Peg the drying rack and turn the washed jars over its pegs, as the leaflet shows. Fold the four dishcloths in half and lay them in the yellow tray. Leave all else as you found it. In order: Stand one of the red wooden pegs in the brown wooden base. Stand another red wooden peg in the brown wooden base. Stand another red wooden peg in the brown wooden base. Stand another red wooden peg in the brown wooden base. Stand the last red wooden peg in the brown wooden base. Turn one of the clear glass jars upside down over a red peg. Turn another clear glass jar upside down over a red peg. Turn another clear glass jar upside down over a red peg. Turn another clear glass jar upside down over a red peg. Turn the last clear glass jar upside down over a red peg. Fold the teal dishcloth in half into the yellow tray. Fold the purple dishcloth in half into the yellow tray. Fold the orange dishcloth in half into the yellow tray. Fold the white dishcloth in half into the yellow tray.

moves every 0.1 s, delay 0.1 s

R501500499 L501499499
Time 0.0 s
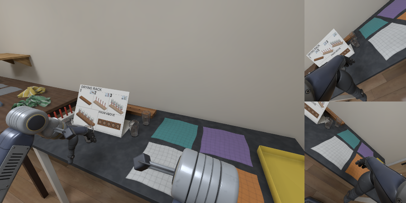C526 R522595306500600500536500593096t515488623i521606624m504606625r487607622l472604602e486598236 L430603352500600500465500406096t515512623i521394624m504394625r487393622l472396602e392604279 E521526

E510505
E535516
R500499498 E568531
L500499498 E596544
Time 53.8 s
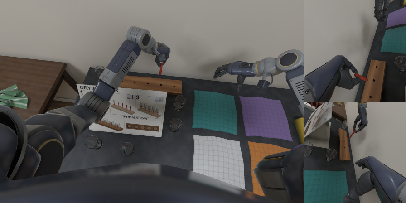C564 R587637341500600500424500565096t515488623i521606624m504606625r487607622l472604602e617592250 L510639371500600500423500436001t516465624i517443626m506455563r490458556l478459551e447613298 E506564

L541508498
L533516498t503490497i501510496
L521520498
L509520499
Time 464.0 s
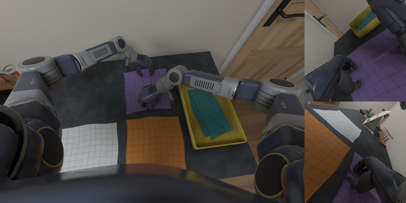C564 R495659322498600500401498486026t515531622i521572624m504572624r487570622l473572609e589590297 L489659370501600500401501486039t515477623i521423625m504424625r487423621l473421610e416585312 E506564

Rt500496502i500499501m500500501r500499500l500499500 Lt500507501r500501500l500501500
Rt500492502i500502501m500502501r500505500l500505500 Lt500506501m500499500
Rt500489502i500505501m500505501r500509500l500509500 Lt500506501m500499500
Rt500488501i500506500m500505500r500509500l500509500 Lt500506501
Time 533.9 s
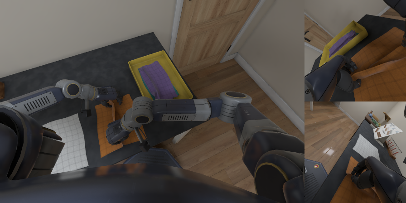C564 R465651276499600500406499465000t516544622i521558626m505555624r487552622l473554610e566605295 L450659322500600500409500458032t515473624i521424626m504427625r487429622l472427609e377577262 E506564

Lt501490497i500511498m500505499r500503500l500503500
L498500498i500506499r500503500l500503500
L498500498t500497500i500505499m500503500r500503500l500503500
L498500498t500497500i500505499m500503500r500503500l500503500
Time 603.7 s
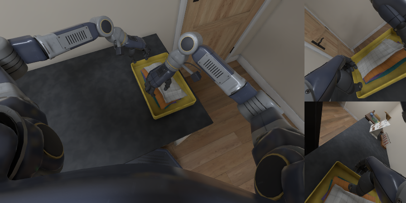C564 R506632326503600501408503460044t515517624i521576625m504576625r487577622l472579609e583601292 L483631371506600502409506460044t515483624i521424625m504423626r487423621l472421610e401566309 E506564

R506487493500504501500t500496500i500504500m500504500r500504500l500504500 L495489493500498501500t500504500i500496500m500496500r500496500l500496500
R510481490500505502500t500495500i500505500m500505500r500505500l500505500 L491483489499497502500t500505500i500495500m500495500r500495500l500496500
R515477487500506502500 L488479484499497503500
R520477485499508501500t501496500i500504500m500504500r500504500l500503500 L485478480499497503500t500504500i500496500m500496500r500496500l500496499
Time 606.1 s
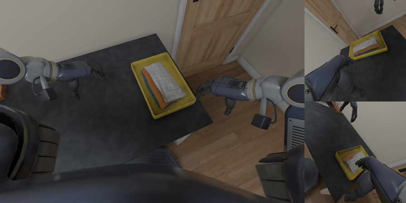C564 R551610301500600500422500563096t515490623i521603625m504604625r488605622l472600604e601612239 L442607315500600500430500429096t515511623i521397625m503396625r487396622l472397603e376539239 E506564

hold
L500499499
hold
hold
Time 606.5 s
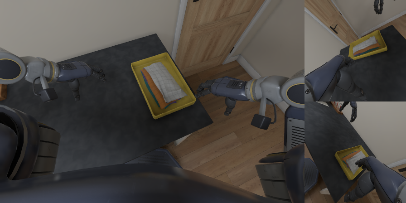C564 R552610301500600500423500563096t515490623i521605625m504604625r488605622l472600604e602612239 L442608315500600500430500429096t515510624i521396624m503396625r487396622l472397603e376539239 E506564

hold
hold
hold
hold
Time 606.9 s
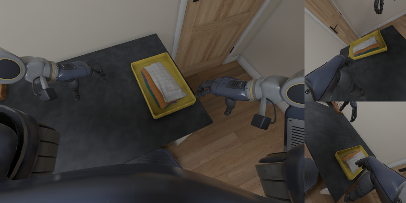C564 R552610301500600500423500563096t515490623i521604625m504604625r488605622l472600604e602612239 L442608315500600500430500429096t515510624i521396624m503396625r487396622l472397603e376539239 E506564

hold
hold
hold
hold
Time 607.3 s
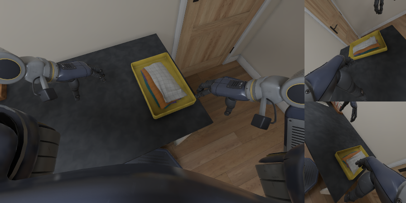C564 R552610301500600500423500563096t515490623i521604625m504604625r488605622l472600604e602612239 L442608315500600500430500429096t515510624i521396624m503396625r487396622l472397603e376539239 E506564

done
